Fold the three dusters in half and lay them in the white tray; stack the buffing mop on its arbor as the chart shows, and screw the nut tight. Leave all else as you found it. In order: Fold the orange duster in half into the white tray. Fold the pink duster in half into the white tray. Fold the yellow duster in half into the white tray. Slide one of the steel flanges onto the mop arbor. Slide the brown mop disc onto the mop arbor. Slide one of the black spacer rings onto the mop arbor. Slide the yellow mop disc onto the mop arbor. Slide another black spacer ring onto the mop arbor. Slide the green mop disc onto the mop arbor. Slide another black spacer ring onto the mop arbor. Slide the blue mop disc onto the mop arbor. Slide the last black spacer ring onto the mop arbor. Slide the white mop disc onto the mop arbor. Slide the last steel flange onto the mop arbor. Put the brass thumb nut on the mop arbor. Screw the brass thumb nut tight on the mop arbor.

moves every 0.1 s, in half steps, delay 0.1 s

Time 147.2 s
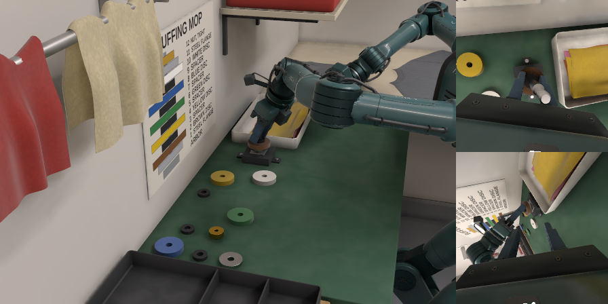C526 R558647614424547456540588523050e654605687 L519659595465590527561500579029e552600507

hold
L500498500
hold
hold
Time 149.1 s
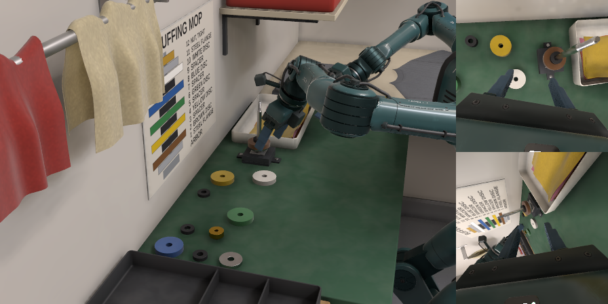C526 R558647614424547455540588523050e654605687 L523653574464590526558500581074e554596487

L471516463498494500500
L465520478500494500500e502506490
L453522489500494500500
L442522493500494500500
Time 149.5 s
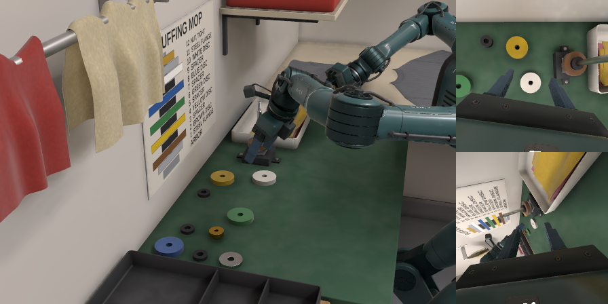C526 R558647614424547456540588523050e654605687 L516657566463590524554500584074e555598481

L438524498500494500500
L435522500500494500500
L441520503500494500500
L447518504500494502500
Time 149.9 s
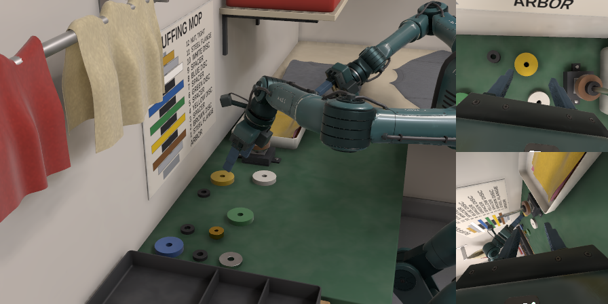C526 R558647614424547456540588523050e654605687 L503661566463590522550500586074e553601484

L459512504500494502500
L473508502500494502500
L488502502
L496500501502498500500
